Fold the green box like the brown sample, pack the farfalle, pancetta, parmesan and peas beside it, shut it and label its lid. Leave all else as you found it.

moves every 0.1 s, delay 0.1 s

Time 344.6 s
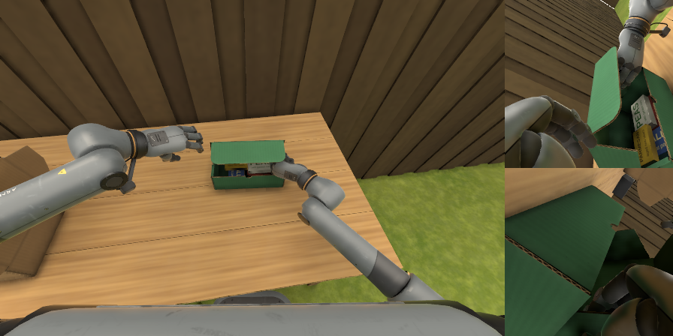C553 R525633365496509600400500496000t519543621i524557624m506556624r487554621e593616241 L455609346509588547411528465053t516488624i527419625m506419625r484419621e374569245 E499553

hold
L502496504493498496500t500502500i500498500m500498500r500499500
L506492507487496493500t500503500i500497500m500497500r500497500
L509491509485494493500
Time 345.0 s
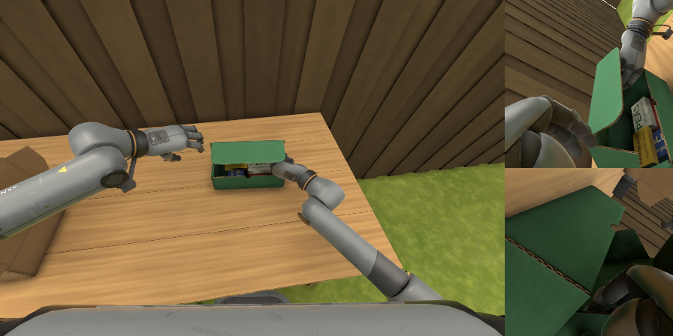C553 R525633365496509600400500496000t519543621i524557624m506556624r487554621e593616242 L456608347513591539413529460056t516489624i527418625m506417625r484417621e375569249 E499553

Rt504519491i499484493r500499500 L511492508486492495500t500502500i500497500m500498500r500497500
L513492508488489498500t500502500m500498500
L515492507490486501500t500503500i500497500m500497500r500497500
Rr500501500 L518493507491484503500
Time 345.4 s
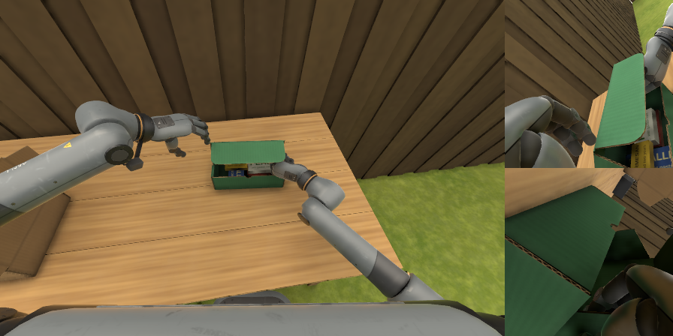C553 R525633365496509600400500496000t518543621i524557624m506556624r487554621e593616241 L462605349511597523422523441061t516492624i527414625m506414625r484414621e378573258 E499553

L520494506490484503500t501503500i500497500m500497500r500497500
L521496506490485502500
Rt504518492r500495498 L521498506490485502500t500503500i500497500m500497500r500497500
L522498505490484503500
